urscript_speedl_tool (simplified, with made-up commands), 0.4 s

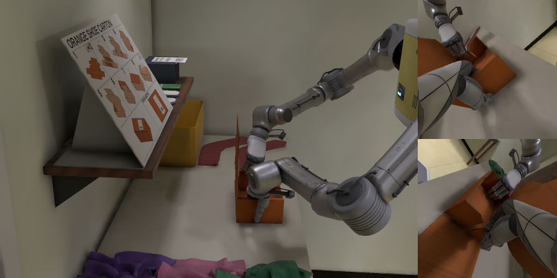R 146 749 1602, -35 94 2, -6 0 -100, 0, tips 18 39 122, 20 53 123, 7 49 67, -11 47 60. L 157 784 1384, -13 99 7, -10 6 -99, 3, tips 17 -42 132, 24 -62 134, 6 -62 135, -11 -62 130. Base. Camera 803, 0 35 94, 100 -1 0

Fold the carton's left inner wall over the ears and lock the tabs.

right: speedl(in_tool([0.000, 0.000, 0.000, 0.00, 0.00, 0.00]), a=5)
right: rq_move(255)
right: set_thumb([0.000, 0.000, 0.002])
right: set_index([0.000, 0.000, 0.000])
right: set_middle([0.000, 0.000, 0.000])
right: set_ring([0.000, 0.000, 0.000])
left: speedl(in_tool([-0.004, -0.010, -0.013, 0.00, -0.44, -0.11]), a=5)
left: rq_move(242)
left: set_thumb([0.002, 0.066, 0.028])
left: set_index([0.004, -0.039, 0.015])
left: set_middle([0.001, -0.029, 0.011])
left: set_ring([0.000, -0.008, 0.003])
set_base([0.000, 0.000, 0.000])
